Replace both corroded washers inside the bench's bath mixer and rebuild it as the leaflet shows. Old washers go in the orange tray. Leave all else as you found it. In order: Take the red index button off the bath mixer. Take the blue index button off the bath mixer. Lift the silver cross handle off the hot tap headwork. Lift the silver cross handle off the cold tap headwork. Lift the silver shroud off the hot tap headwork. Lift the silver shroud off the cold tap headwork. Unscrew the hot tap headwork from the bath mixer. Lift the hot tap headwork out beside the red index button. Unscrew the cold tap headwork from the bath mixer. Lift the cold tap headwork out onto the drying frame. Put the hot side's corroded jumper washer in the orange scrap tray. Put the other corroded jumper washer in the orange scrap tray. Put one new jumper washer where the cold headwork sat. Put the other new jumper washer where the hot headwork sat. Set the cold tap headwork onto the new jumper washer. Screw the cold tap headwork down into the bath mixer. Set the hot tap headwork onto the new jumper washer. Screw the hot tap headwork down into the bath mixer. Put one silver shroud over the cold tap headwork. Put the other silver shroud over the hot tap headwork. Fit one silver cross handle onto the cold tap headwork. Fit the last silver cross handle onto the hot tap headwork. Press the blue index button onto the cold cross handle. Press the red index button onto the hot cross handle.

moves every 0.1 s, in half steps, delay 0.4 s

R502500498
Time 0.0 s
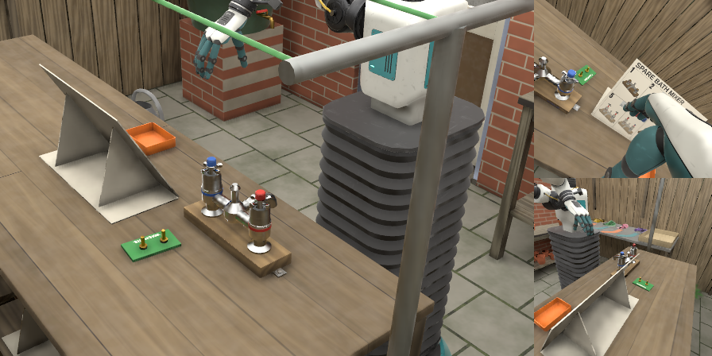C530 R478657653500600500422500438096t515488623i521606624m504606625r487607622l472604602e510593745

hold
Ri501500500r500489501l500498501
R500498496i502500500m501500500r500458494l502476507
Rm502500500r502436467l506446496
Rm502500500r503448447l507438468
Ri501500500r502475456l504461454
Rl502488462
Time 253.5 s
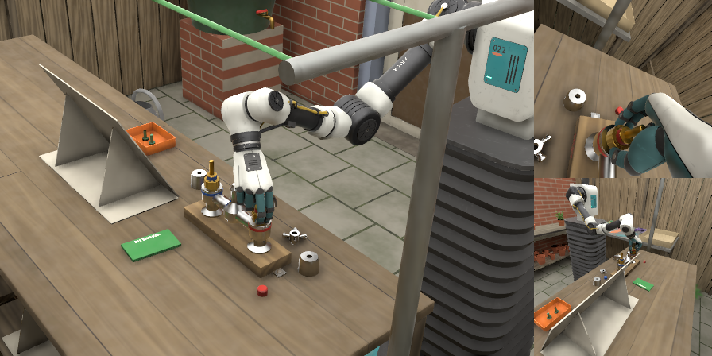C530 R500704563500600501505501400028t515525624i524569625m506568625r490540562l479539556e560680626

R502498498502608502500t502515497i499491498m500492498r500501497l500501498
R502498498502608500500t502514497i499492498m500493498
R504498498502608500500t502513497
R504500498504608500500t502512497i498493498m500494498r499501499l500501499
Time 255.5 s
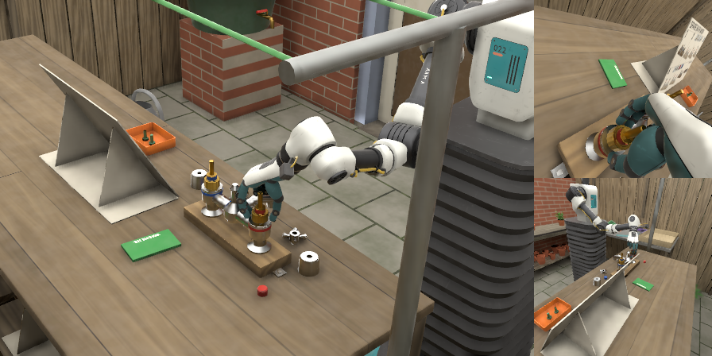C530 R501704563501600500402501518040t515519624i524574625m506574625r490541559l478540553e584684604

R502498500500392498500l500499502
R502500500498392498500r500500502l500500501
R502500500498392498500r500500502
R502500500498392498500
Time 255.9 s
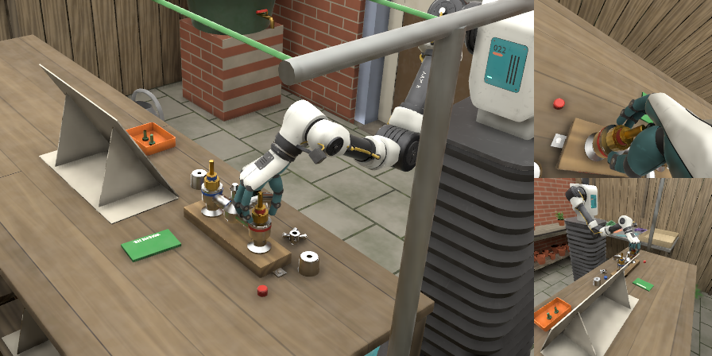C530 R501703563500600501417500445040t515519624i524574625m506574625r490540564l479539558e580690616

R500498500498392498500
R500498500500394498500
R502496500500404498500
R502496500498414498500
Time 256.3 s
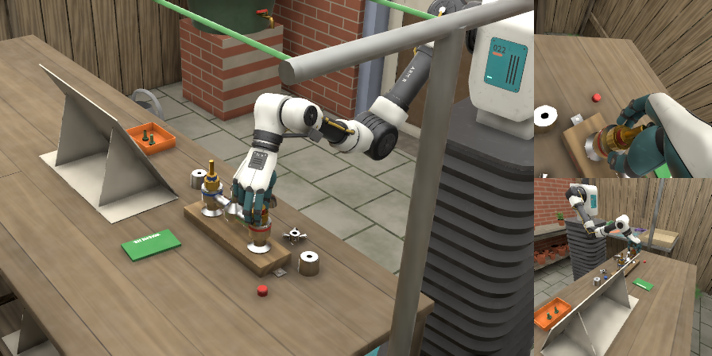C530 R501704563499600501480501402040t515519624i524574625m506574625r490540566l478539559e565685626

R502498500498422498500t500505500i500496500m500495500
R502498500500436498500
R504496498500450500500i500496500m500495500
R504496500500470500500t500504500i500496500m500499500
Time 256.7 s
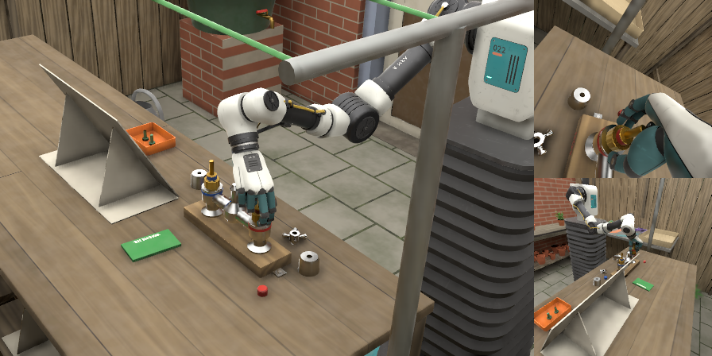C530 R500704563500600500553500415040t515519624i524574625m506574625r490540566l478539559e554670620

Rt500506499i500498500m500496499
Rt501521494i499491498m500490496r500500497l501500498
Rt503533488i498484495m499483493
R502498500500504502500r500500497l501500497
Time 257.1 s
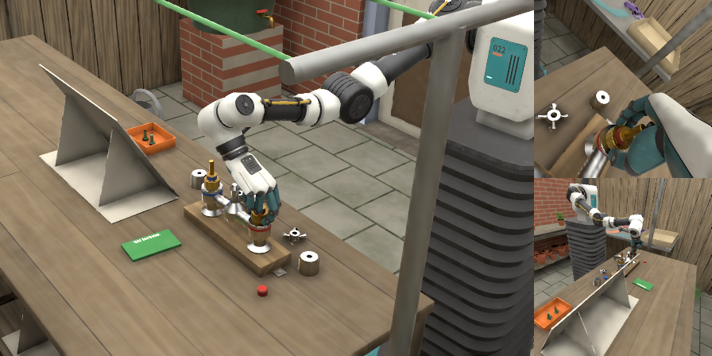C530 R500704563501600500576499435033t515522624i524570625m506570626r490540566l478539559e549655612

R502498498500520502500t501525492i499487497m500486495r500500497
R504496498500538500500t501520494i499490497m500488496r500500497l501500498
R504498500500558500500i499490498r500500497l500500498
R502498500500572500500t501519495i498491498m500489497r500500497l500500498
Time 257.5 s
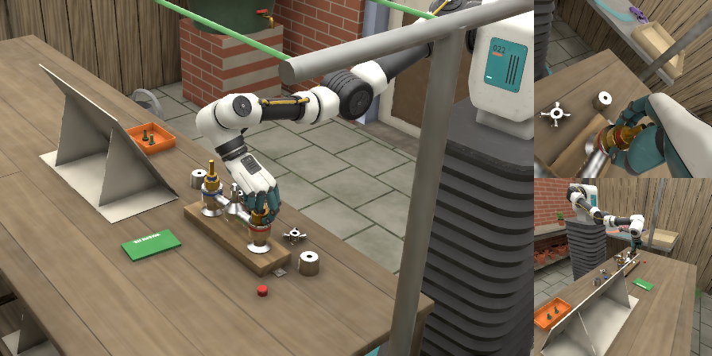C530 R500704564501600500576500435028t516526624i524569625m505569625r490540563l479539557e549655612

R502498500500582500500t501517496i498492499m500490497l500500498
R502498500502594500500i498492498r500501497l500501498
R502498500502604500500t501516496i499493498m500491497l500501498
R502500498500606502500
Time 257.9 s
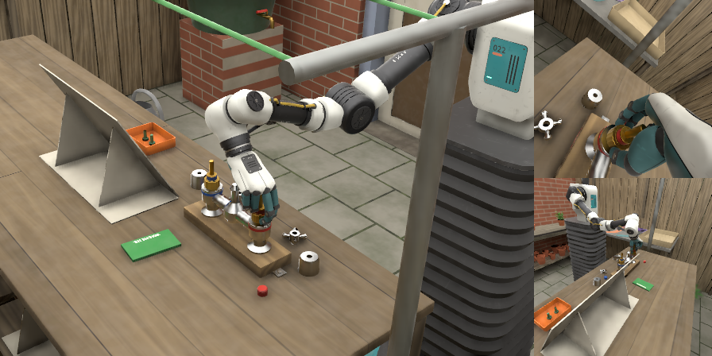C530 R500704563500600500547500412029t515525624i524569625m506569625r490540560l479539554e554670620

R502500498500608502500t501514496r499501499l500501499
R502498498500608500500t501515496l500501499
R502498498502608500500t501516496r499501499
R502498500502608500500t502519495i499492498m499490497r500501499
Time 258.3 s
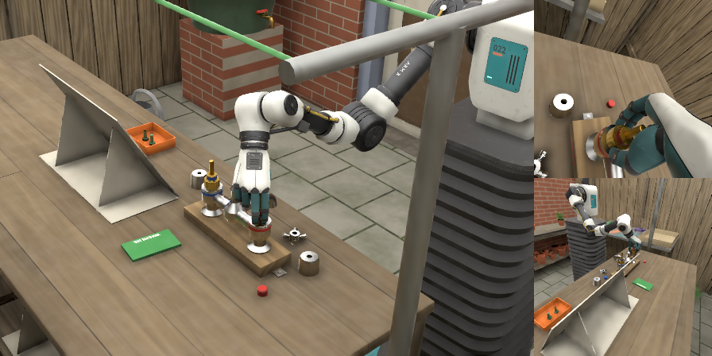C530 R501704563500600500477500403030t515524624i524569625m507569625r491541557l479540552e565685626

R502498500502606500500t502520494m499489496r500502499
R502498498502606500500
R502498498504608500500
R502498498504608500500
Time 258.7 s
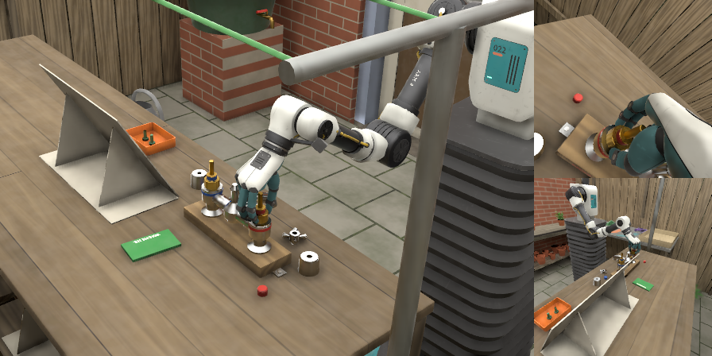C530 R501704563501600499415500447030t515524624i524569625m507569625r490542556l478541551e580690617

R502498500502606500500
R502498500502608500500
R502498500502598500500t501512497i499495499m500493498
R502498500502578500500t500502500i500499500m500499500
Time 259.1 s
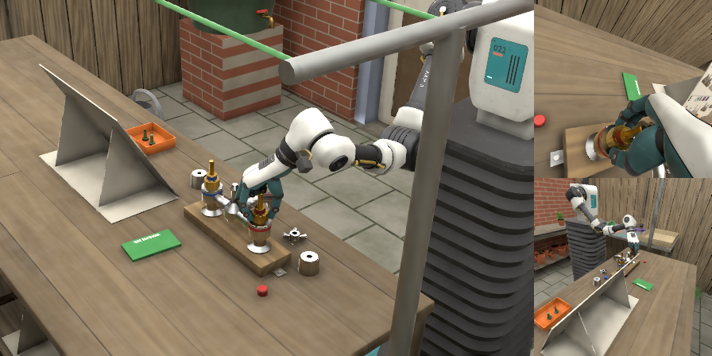C530 R501704563501600500402501520029t515525624i524568625m506569625r490543556l478541551e584684604

R502496500500544500500t500498500i500502500m500502500
R502496500500500500500t500496500i500504500m500504500
R502498500500458500500i500504500
R504500500498424500500
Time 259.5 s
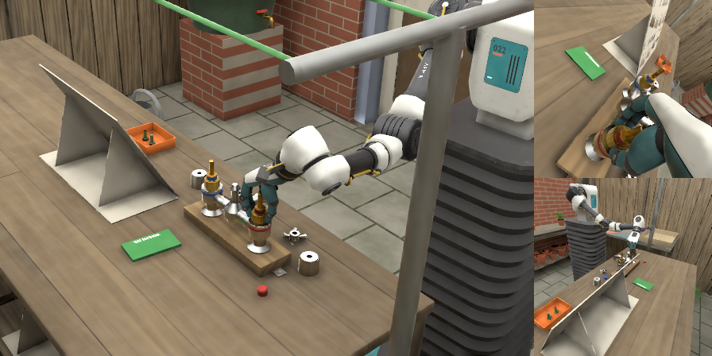C530 R501704563500600500437500577030t514524624i524569625m506570625r490543556l478541551e576670595

R504500500498402500500m500502500r500499502l500499502
R504500502500392500500t501499500m500501500r500498506l501498505
R502498502500392502500i499501500r500499504l500499504
R502498502500392502500r500498506
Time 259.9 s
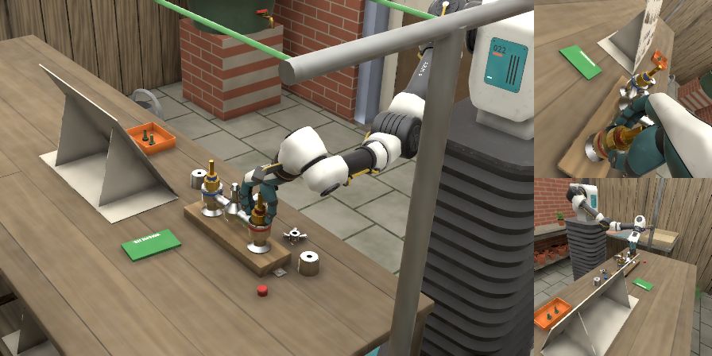C530 R500704563501600500421501562038t514520624i524573625m506573626r490543556l478541551e579676598

R502498500500394500500r500499505l500500502
R500500500500392500500
R500500500498392500500
R502498500498394500500r500500501l500500502
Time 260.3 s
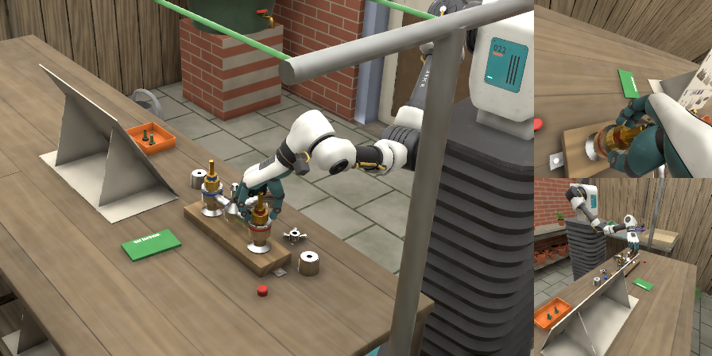C530 R501704563500600500401500489039t515520624i524574625m506574626r490541561l478540555e584687609

R502498500500394498500
R502498500500392498500
R502498500498392498500l501500501
R502498500498394498500
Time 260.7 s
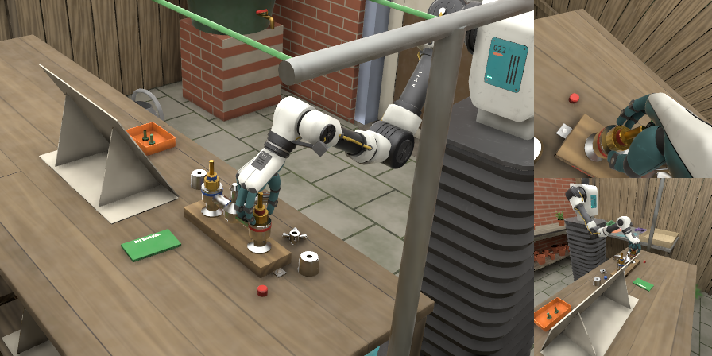C530 R501704563499600501444500417040t515520624i523574625m506574626r490540565l478540558e575690621

R502498500498398498500
R502498500500408498500l500499501
R500498500500418498500
R502496500500430498500t500504500i500496500m500495499
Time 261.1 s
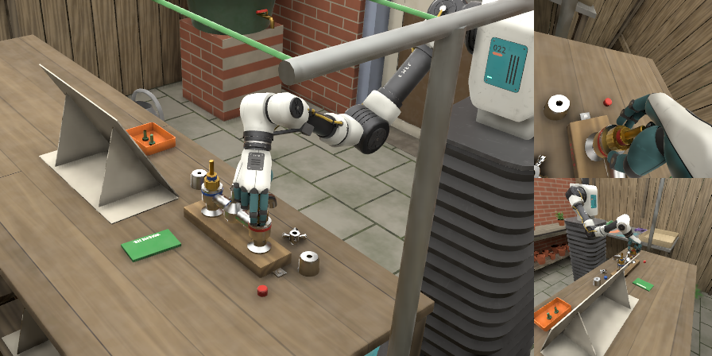C530 R500704563499600501508501400040t515520624i523574625m506574626r490540566l479540559e560680625

R504496500500442500500
Rt500504500i500496500m500495500
R502498500500508500500t500503500i500496500m500496500
R502500500500544500500t501512498i500495499m500495499r500500499l501501499
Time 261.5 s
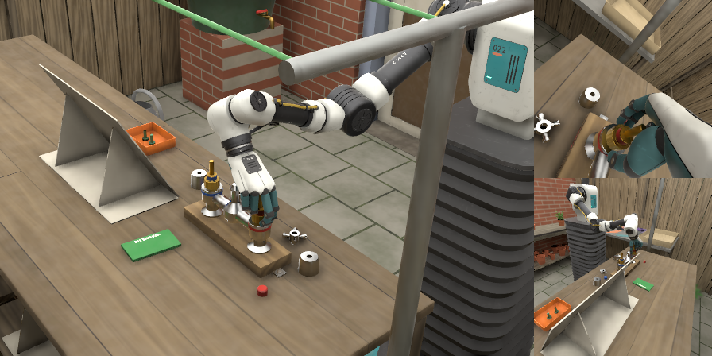C530 R500704563500600500563500423038t515520624i523573625m506574625r490540566l478539560e551663616

R502500502500568500500t502527492i499488497m500489495r500500497l501500497
R504498502500580500500t504536487i498483495m499484493
R504498500500592500500t504532488i498484495r500500497l501500497
R504498498500602502500t504531489i497483495m499483494r500500497l501500497
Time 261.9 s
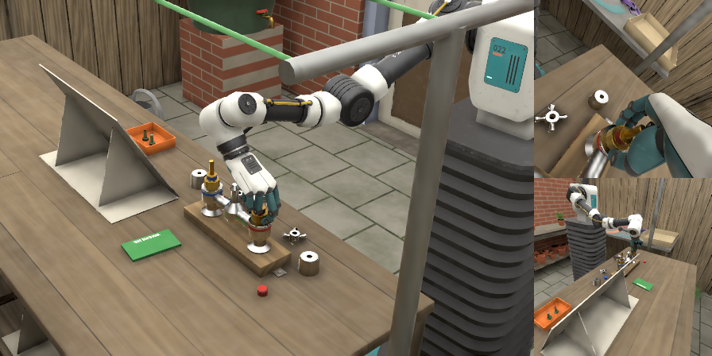C530 R500704563500600500558500419031t515524624i524570625m506570625r490540565l479539559e551663616

R504498498500608502500t503528491i497484496m500484495
R502498498500608500500t503525492i498486496m500486495r500500497l500500498
R502500498500606500500t503521493i499489497m501489496r500500497l500500498
R502500498502608500500t502517495i499491498m500491497l500500498
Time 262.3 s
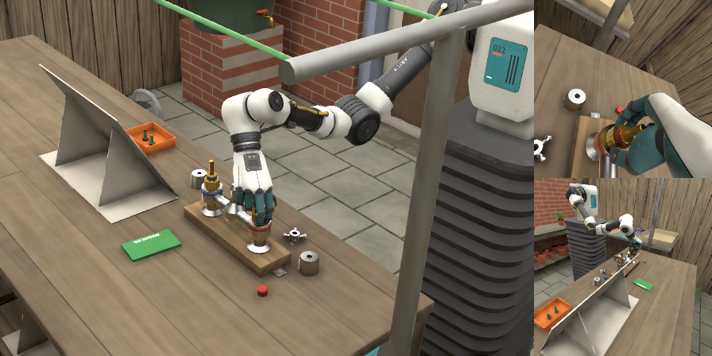C530 R500704564500600500494500400029t515525624i524569625m505569625r490540561l479539555e560681626

R502500498502608500500t502514496i499493498m500493497r500501498l500501498
R502500498502608500500t502514497r500501498
R502500498502608500500m500493498
R502500498504608500500t502519495i498491498m500491497r499501499l500501499
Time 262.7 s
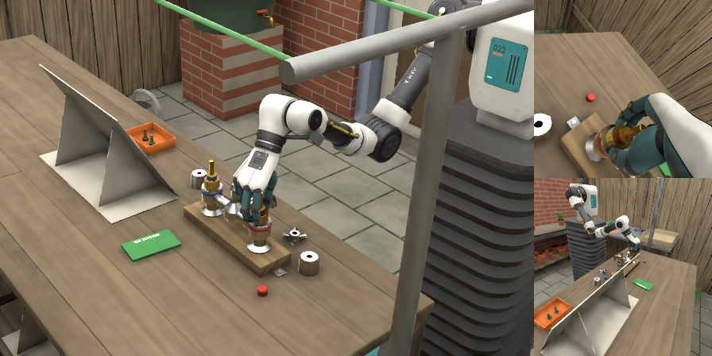C530 R501704563501600500433500426029t515524624i524569625m506569625r490540559l479539553e575690621

R502498498504608500500t502523494i498490498m500489497
R502498498504606500500t502523493r500501499l500501499
R502500498502606500500r500502499
R502500498502604500500t502518496i499492498m500491497r500501499
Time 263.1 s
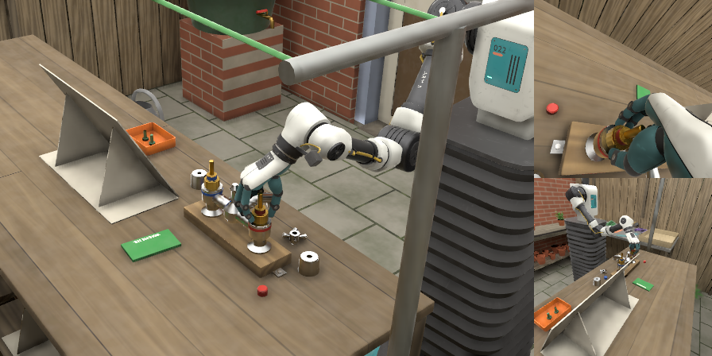C530 R501704563501600499400501503030t515524624i524569625m506569625r490541557l478541551e584687608

R502498500502586500500t501507499i500497499m500497499r499500500
R502498500500562500500t501499500i500501500m500501500r500499501
R502498500500534500500t501497500i500503500m500503500
R502498500500512500500t501496500i500505500m500504500
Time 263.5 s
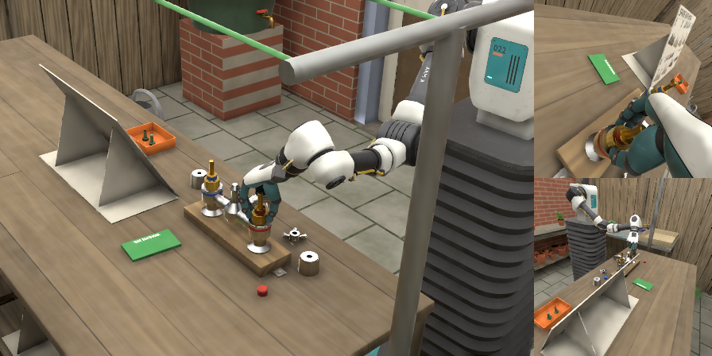C530 R501704563500600500424500564029t515524624i524569625m506569625r490543556l478541551e579675598

hold
Rr500499502l500499501
R502498500500498500500r500498503l501498505
R502498500500482500500r500499506l500499504
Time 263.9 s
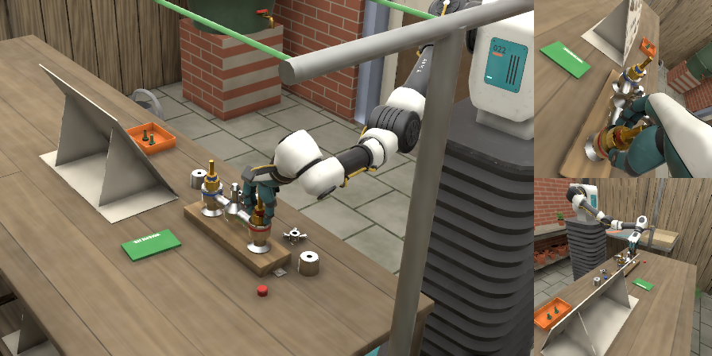C530 R500704563500600500445500584035t515521624i524571625m506572625r490542557l478541551e574667594

R502500500500462500500r500500504l500499503
R504500500498434500500r500499503l500500502
R504500500498410500500r500500502
R504500502500396500500r500500502l501500502
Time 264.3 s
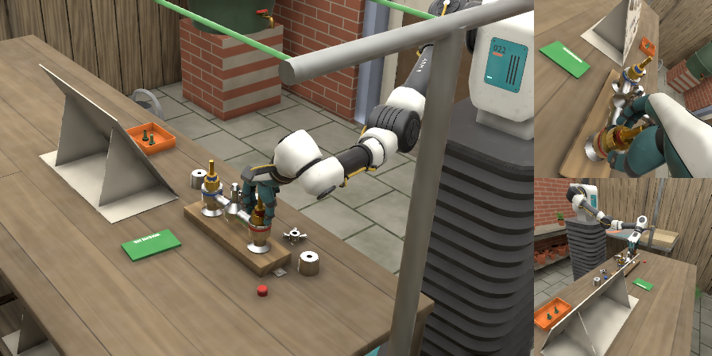C530 R500704563500600500442500581039t515520624i524574625m506574626r490540560l479539554e575668595

R502498502500392502500r500500502
R502498502500392502500r500500502l500500502
R502498500500394500500l500500502
R502498500500392500500
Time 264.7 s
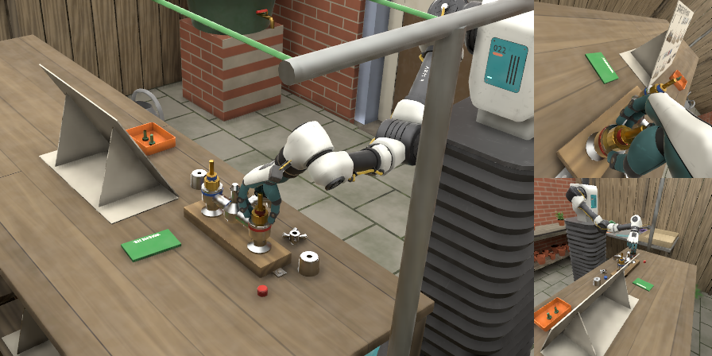C530 R501704563501600500406501535040t515519624i524574625m506574626r490540564l478539557e583681602

R502500500498392500500
R502500500498392500500
R502500500500392500500l500500501
R502498500500392498500
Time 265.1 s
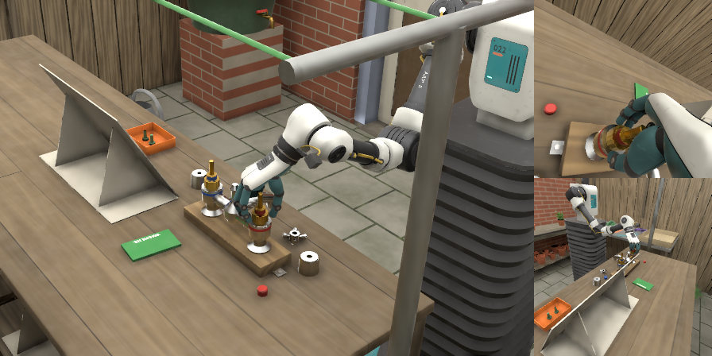C530 R501704563500600501408501460040t515519624i524574625m506574626r490540566l479539559e582689614

R500498500500392498500
R500498500498394498500
R502498500498396496500
R502498500498404496500
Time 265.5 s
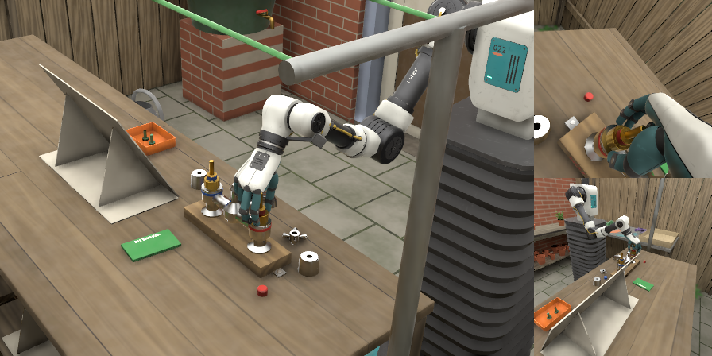C530 R501704563499600501463501407040t515519624i524574625m506574626r490540566l478539560e569687625

R502496500498414498500
R502496500500424500500t500505500i499495500m500494500
R502496500500436500500
R504498498500456500500t500505500i500495500
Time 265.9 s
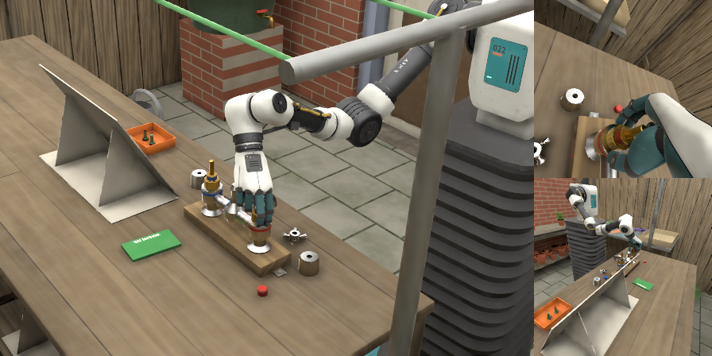C530 R500704563500600500542500409040t515519624i524574625m506574626r490540566l478539560e556674622

R504498500500494500500t500501500i500499500m500499499
R502498502502530500500t501515496i499493498m500493497r500501499l501500498
R502498502502558500500t502529491i498487497m499487495r500500497
R504498500500572500500t504532488i498484495m499484493l501500497
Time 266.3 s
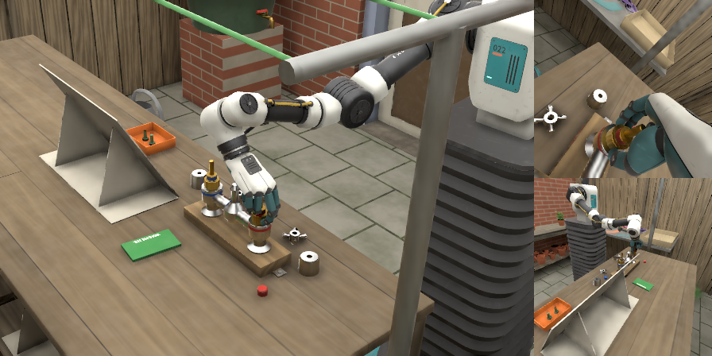C530 R500704563500600500573500431032t515523625i524570625m506569626r490540566l478539560e550658613

R504498500500584502500t504529490i498485496m499485494r500500497
R504498500500596502500t504528491m500485495r500500497l501500497
R504498498500604500500t503526491m500486495r500500497
R504498498500608500500t503523493i499487497m500488496r500500497l500500498
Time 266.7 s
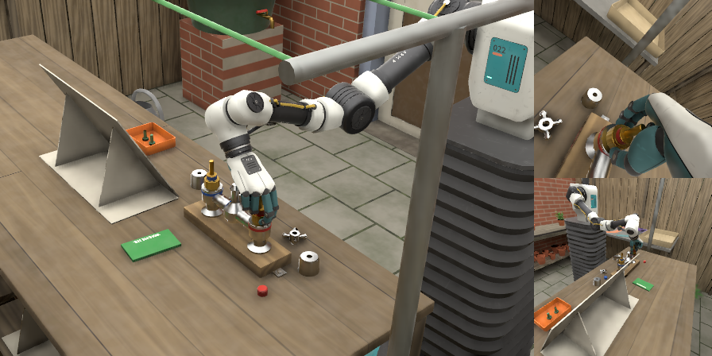C530 R500704563501600501545500411029t515525624i523569625m506569625r490540563l479539558e554671620

R504498498500608500500t502520494i499490497m500490496r500500497l500500498
R504498498500608502500t502517495i499491498m500491497l500500498
R504498498502606502500t502515496i499492498m500492497r500501498l500501498
R502498498502608500500t502515497m500492498
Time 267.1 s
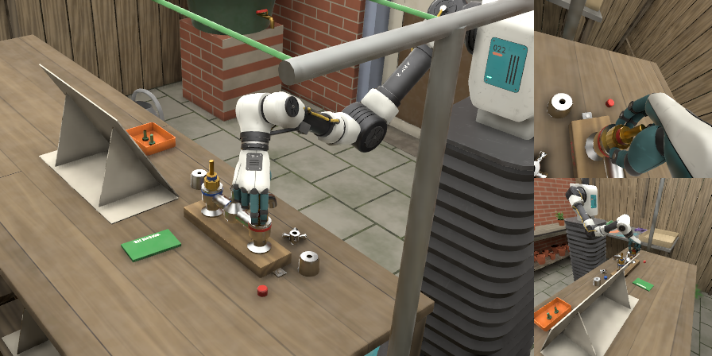C530 R500704564501600500475501403029t515525624i523569625m506568625r491540560l479539555e566685626

R502498498502608500500l500501499
R502498498502606500500t503517496i499491498m500491497r499501499l500501499
R502498496504608500500i499492498
R502498496504610500500t502516496m499492497r499501499l500501499
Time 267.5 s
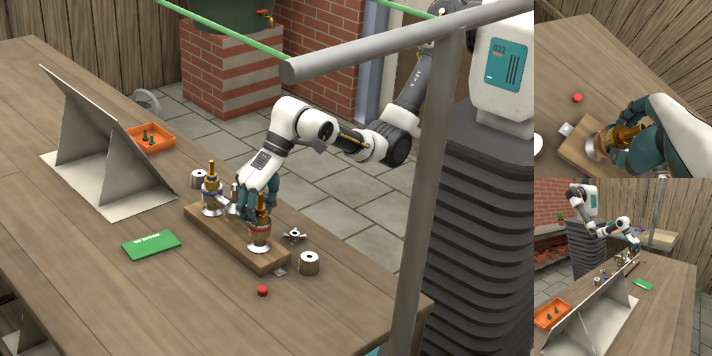C530 R500704564501600499415500448029t515524624i524569625m506569625r491540558l479540552e580690617

R502498496504608500500i499493499m499493498r500502499
R502498496502606500500t503515496
R502498498502596500500t502508498i499496499m500496499r500501500
R502498498502574500500t501501500i500499500m501499500r500499501
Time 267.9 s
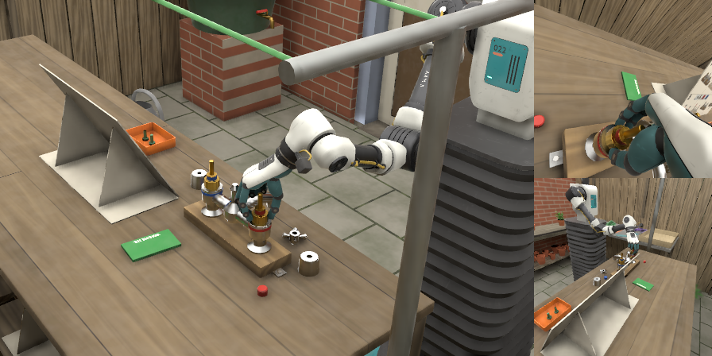C530 R501704564500600499403501523029t515524624i524569625m507568625r490541557l478541552e584684604

R502498500502540498500t501498500i500502500m501502500r500499500
R502498500502496498500t501496500i500504500m500504500r500499500
R502498498500454498500t501496500i500505500m500504500
R502500498500418498500i500502500m500503500
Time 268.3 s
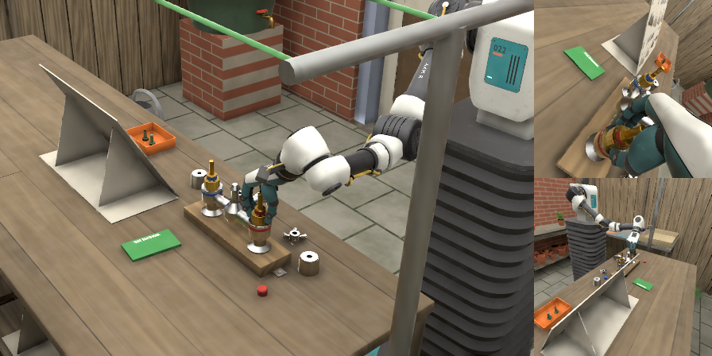C530 R501704563499600500437500578031t514523624i524569625m506569626r490542556l478542551e577671596

R504498500500398498500i500501500m500502500r500499504l500500502
R504500502500390500500l500499503
R502498502500390502500t501500500i500501500r500499507l501498506
R502498502500390502500
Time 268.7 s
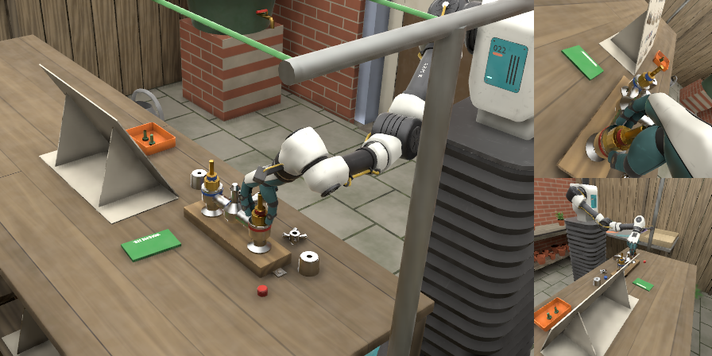C530 R500704563501600500414501551039t514519624i524573625m507573626r490541556l478542551e580676598

R502498500500390500500r500500504l500500503
R502498500498388500500r500500502l500500502
R502498500498388500500t500501500r500500502l500500502
R502498500498388500500l501499502
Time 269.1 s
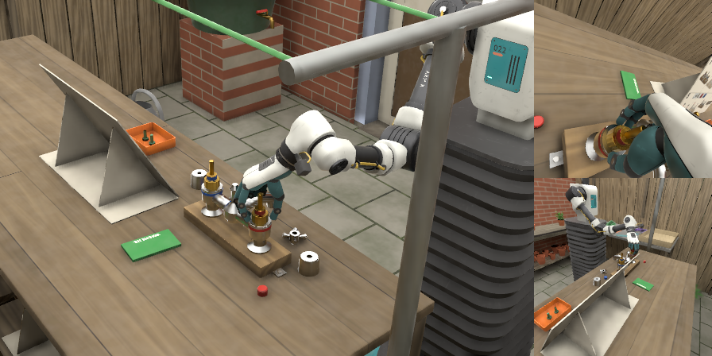C530 R501704563500600500401500485040t515519624i524574625m506574626r490540563l479540556e584688609

R502498500500390498500
R502498500500390498500
R502498500498390498500
R502498500498390498500
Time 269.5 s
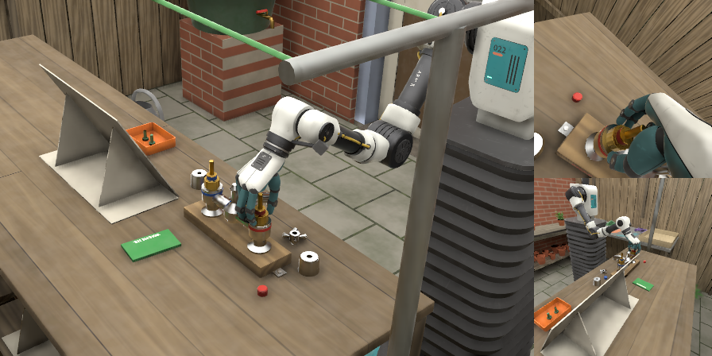C530 R501704563499600500450500413040t515519624i524574625m506574626r490540566l479539559e574689622

R502498500500398498500
R502496500500412498500
R502496500500424498500
R502498500500434498500t500508500i500491500m500494500
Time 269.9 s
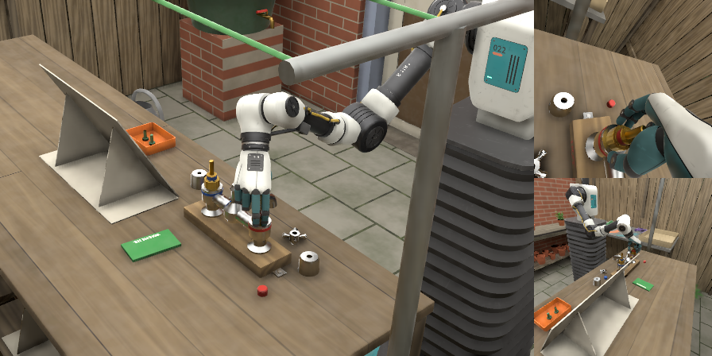C530 R501705563499600500517501401040t515519624i524574625m506574626r490540566l479539559e559679625

R502496500500446500500t500510500i500489500
R502496500500458500500t500505500i500494500m500494500
R504498500500472500500m500498499
R504498500t501517495i498490497m500491496r500500498l500500499
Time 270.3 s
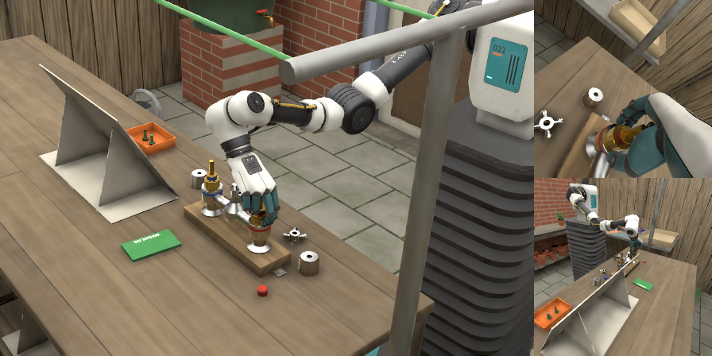C530 R500705563500600500567500426037t515521624i524573626m506573626r490540566l479539559e551661615

Rt502532488i497483494m499485493r500500497l500500497
Rt502533487i498483494m499485493
Rt502527491i498486496m500487496r500500497l501500497
Rm500487496r500500497l501501498
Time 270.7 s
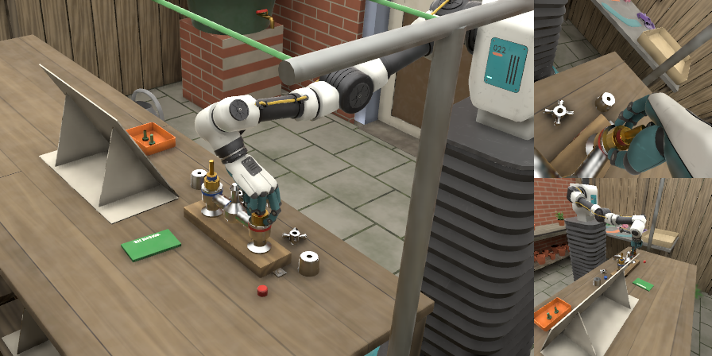C530 R501705563501600500582500442029t516524625i524568626m506569625r490540565l479539559e548648609

Rl501501498
R504494498m500487495r500500497l500500498
hold
Rt502528491i498485496r500501497l500500498
